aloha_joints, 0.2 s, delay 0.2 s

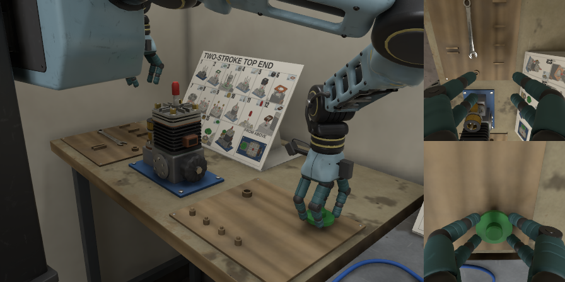R joints 58 74 -96 111 -114 61 -124, 365 -333 26, 0 -1 -100, 98 -21 1, 39, tips 19 -27 131, 19 28 131, -19 27 131, -19 -28 131. L joints 96 58 -106 96 -88 79 25, 493 295 194, 0 0 -100, 98 -22 0, 51, tips 19 34 131, 19 -34 131, -19 -33 131, -19 34 131. Torso joints 841. Base. Camera -278 -561 412, 74 57 -34, 61 -79 0
[1.675, 1.017, -1.849, 1.683, -1.538, 1.378, 0.433, 0.46, 0.019, 0.034, 0.131, 0.019, -0.034, 0.131, -0.019, -0.033, 0.131, -0.019, 0.034, 0.131, 1.020, 1.290, -1.667, 1.939, -1.990, 1.056, -2.164, 0.35, 0.019, -0.027, 0.131, 0.019, 0.028, 0.131, -0.019, 0.027, 0.131, -0.019, -0.028, 0.131, 0.841, 0.000, 0.000, 0.000]

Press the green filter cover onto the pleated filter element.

[1.675, 1.017, -1.849, 1.683, -1.538, 1.378, 0.433, 0.45, 0.019, 0.033, 0.131, 0.019, -0.034, 0.131, -0.019, -0.034, 0.131, -0.019, 0.034, 0.131, 1.040, 1.318, -1.649, 1.975, -1.968, 1.092, -2.171, 0.21, 0.018, -0.020, 0.129, 0.019, 0.015, 0.128, -0.019, 0.015, 0.128, -0.019, -0.014, 0.128, 0.841, 0.000, 0.000, 0.000]
